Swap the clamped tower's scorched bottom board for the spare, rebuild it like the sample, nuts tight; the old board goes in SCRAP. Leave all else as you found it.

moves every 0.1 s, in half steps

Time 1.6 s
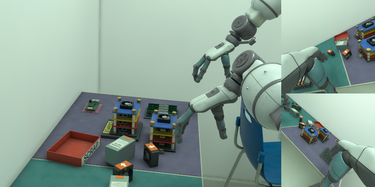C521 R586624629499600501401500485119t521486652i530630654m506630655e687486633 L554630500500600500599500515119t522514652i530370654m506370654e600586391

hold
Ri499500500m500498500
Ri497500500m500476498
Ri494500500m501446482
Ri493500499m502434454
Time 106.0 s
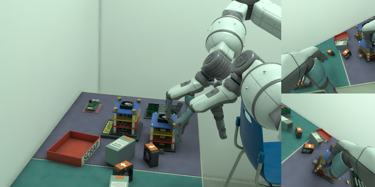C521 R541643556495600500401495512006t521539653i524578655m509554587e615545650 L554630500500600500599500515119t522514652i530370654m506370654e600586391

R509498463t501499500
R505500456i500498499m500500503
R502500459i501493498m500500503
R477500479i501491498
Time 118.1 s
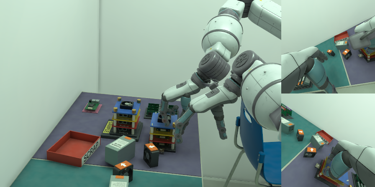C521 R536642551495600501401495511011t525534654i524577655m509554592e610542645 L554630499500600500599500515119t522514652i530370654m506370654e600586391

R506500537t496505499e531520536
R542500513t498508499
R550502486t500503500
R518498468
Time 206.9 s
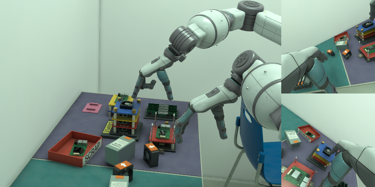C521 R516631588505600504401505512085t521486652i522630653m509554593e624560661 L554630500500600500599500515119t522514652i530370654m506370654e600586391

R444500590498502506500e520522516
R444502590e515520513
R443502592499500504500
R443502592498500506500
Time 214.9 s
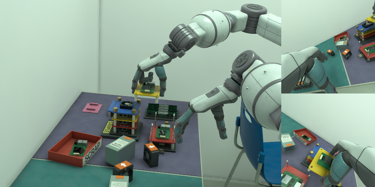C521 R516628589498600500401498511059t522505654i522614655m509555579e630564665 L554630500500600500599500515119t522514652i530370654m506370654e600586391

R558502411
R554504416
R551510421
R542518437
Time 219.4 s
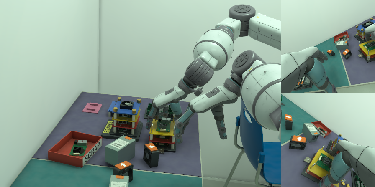C521 R530654567502600503401501512069t522499654i522620655m509556579e616565656 L554630500500600500599500515119t522514652i530370654m506370654e600586391

R500442500t500483496i500511496m500500507
R500428500t500489498i500507498m500500507
R494422505m499500507
R490428512i500501500m499499506
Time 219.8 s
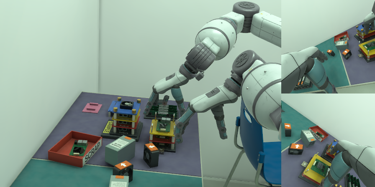C521 R530639568501600503401501512086t522486652i522630653m508555589e619561658 L554630500500600500599500515119t522514652i530370654m506370654e600586391

R478442533m500499505
R465458554500500500500
R452476576e527518521
R443490587499500502500m500500501e525524520
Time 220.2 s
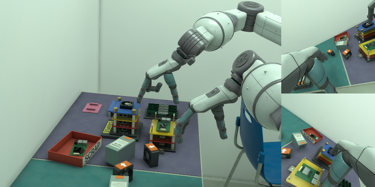C521 R522631580502600503401501512086t522486652i522630653m509554592e624561661 L554630500500600500599500515119t522514652i530370654m506370654e600586391

R440500591498500501500
R440500591
R442500591499500502500
R442500589499500504500
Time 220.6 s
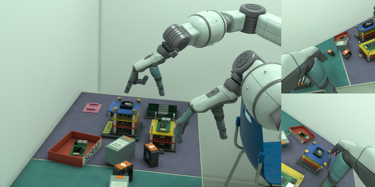C521 R510631597501600502401501511086t522486652i522630653m509554593e628564664 L554630500500600500599500515119t522514652i530370654m506370654e600586391

R442502589
R442502591
R440502591e494510498
R440504589499500504500
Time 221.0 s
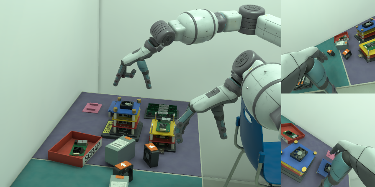C521 R496631619500600501401500511086t522486652i522630653m509554593e627565664 L554630500500600500599500515119t522514652i530370654m506370654e600586391

R446516582
R454528570
R469544549
R481558530
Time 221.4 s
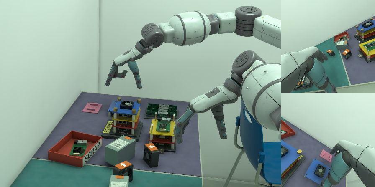C521 R487638632499600500401499511086t522486652i522630653m509554593e624566662 L554630500500600500599500515119t522514652i530370654m506370654e600586391

R492564512
R499564502
R502554501
R500538500
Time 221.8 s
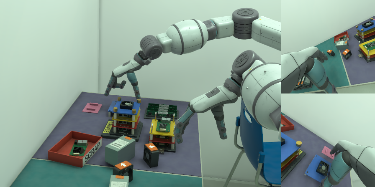C521 R486651633499600500401499511086t522486652i522630653m509554593e621569661 L554630500500600500599500515119t522514652i530370654m506370654e600586391

R500522500
R500512500
hold
hold
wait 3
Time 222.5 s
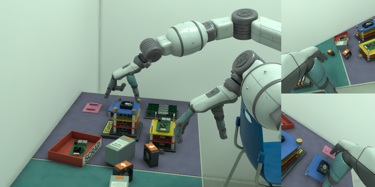C521 R486653633499600500401499511086t522486652i522630653m509554593e621570661 L554630500500600500599500515119t522514652i530370654m506370654e600586391

R498514499e500508500
R496530501e491512495
R496544501e489514495
R498548499
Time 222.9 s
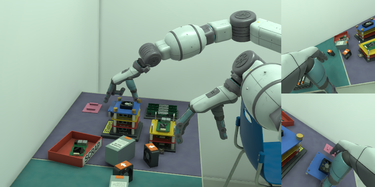C521 R485660633499600500401499511086t522486652i522630653m509554593e619572660 L554630500500600500599500515119t522514652i530370654m506370654e600586391

R498542499
R500534500
R500518500
R502510501
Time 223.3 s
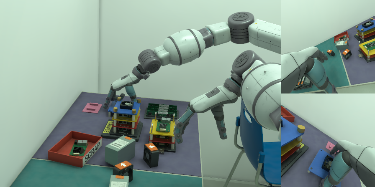C521 R485666633499600500401499511086t522486652i522630653m509554593e617573659 L554630500500600500599500515119t522514652i530370654m506370654e600586391

hold
hold
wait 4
Rt499507502i500499501
Rt500511502i500496502
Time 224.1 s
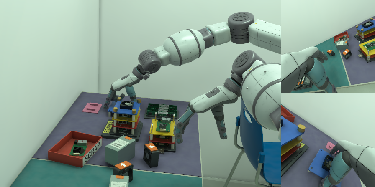C521 R485666633499600500401499511084t522487652i522629653m509554593e617574659 L554630500500600500599500515119t522514652i530370654m506370654e600586391

Rt500513501i500493501
Rt500512500i500490501
Rt500509500i500490501
Rt500499500i500491499
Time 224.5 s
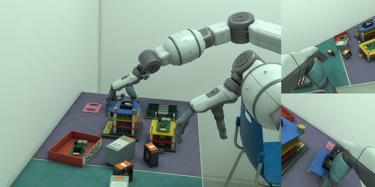C521 R485666633499600500401499511063t522502653i522617655m509554593e618574659 L554630500500600500599500515119t522514652i530370654m506370654e600586391

Rt500509501i500496502m500500499
Rt500522500i500487503m500499496
Rt501533499i501477503
Rt502529499i502473502m500500496
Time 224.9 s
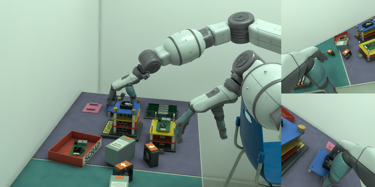C521 R485666633499600500401499511060t521506654i521618656m509554590e618574659 L554630500500600500599500515119t522514652i530370654m506370654e600586391

Ri502472501m500500496
Rm500500496
Rt501528498m500500496
hold
R500494500m500500496
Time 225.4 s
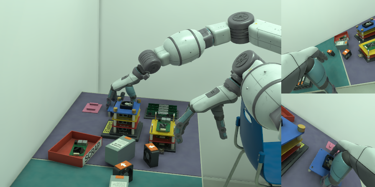C521 R485666633499600500401499511058t522506653i522616656m509554584e618574659 L554630500500600500599500515119t522514652i530370654m506370654e600586391

R500490500
R500480500m500500497
R500472500m500501498
R500464500
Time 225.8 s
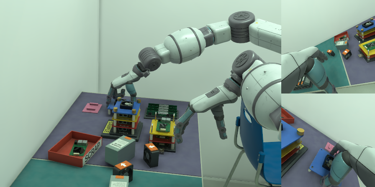C521 R485662633499600500401499511058t522506653i522616656m509554580e618572659 L554630500500600500599500515119t522514652i530370654m506370654e600586391

R500464500m500502498
R500476500
hold
R498498499
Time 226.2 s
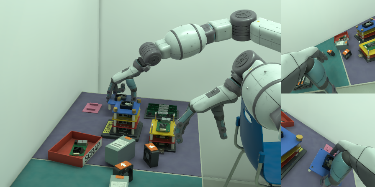C521 R486657633499600500401499511059t522506653i522616656m509556578e619571660 L554630500500600500599500515119t522514652i530370654m506370654e600586391

hold
hold
hold
R500474500
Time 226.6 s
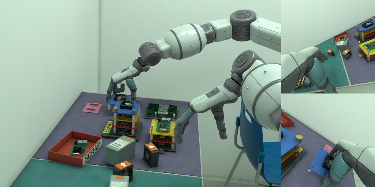C521 R485657633499600500401499511059t522506653i522616656m509556578e619571660 L554630500500600500599500515119t522514652i530370654m506370654e600586391

R500446500
R501422498e516488509
R502414499
R504418495
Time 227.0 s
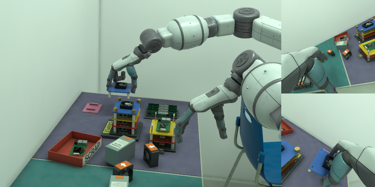C521 R486640633498600500401498511059t522506653i522616656m509556578e622568661 L554630500500600500599500515119t522514652i530370654m506370654e600585391

R508430486
R520444466
R534458448
R546474430
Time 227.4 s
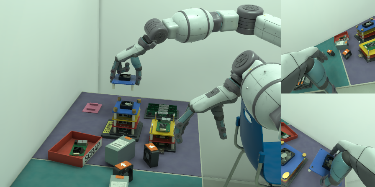C521 R491629625498600500401498511059t522506653i522616656m509556578e626565663 L554630500500600500599500515119t522514652i530370654m506370654e600585391

R554486418t502528499
R557496413
R557500413e509502505
R557500415e507504504
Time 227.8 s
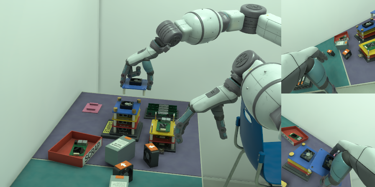C521 R503629606498600501401498511060t522506653i522616656m509556578e629564665 L554630500500600500599500515119t522514652i530370654m506370654e600586391

R557500415e502498501
R557498413e497492497
R557500413e490494493
R557500413
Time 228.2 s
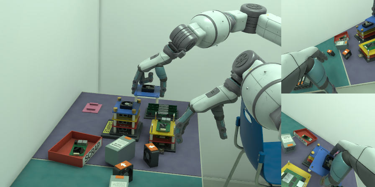C521 R516629588498600501401498511060t522506653i522616656m509556578e629563664 L554630500500600500599500515119t522514652i530370654m506370654e600586391

R557502415
R554504418
R549510425
R539520441
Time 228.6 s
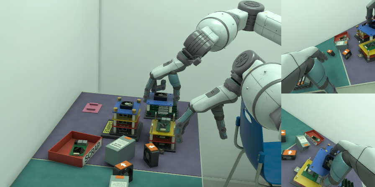C521 R527630571498600501401498511060t522506653i522615656m509556578e624560661 L554630500500600500599500515119t522514652i530370654m506370654e600586391

R528530456
R518532476e484510491
R510528488
R503520497
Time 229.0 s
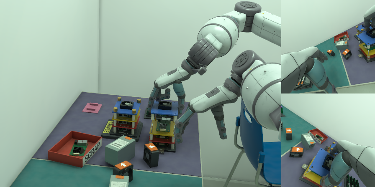C521 R531637566499600500401499511060t522506653i522616656m509556578e621561659 L554630500500600500599500515119t522514652i530370654m506370654e600586391

R500510500
R500504500
hold
hold
hold
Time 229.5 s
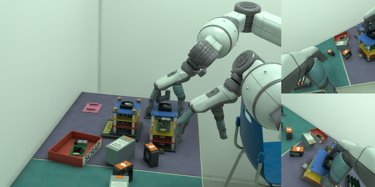C521 R531638566499600500401499511060t522506653i522616656m509556578e621561659 L554630500500600500599500515119t522514652i530370654m506370654e600586391

R500504500501500502500
R500508500503500503500
R500508500
R500506500
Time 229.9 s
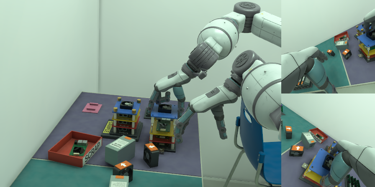C521 R530639566498600502401497511060t522506653i522616656m509556578e620562659 L554630500500600500599500515119t522514652i530370654m506370654e600586391

R500506500
R500506500
R500506500
R500506500t503528499
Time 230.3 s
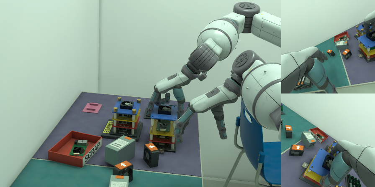C521 R531641566498600502401497511060t522506653i522615656m509556578e620562659 L554630500500600500599500515119t522514652i530370654m506370654e600586391

R500506500
R500506500
hold
hold
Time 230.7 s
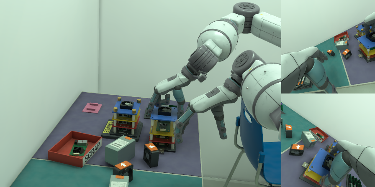C521 R530642566498600502401497511060t523506653i522615656m509556578e620562659 L554630500500600500599500515119t522514652i530370654m506370654e600586391

R500500500
hold
R500502500
R500512500
R500522500
R500530500
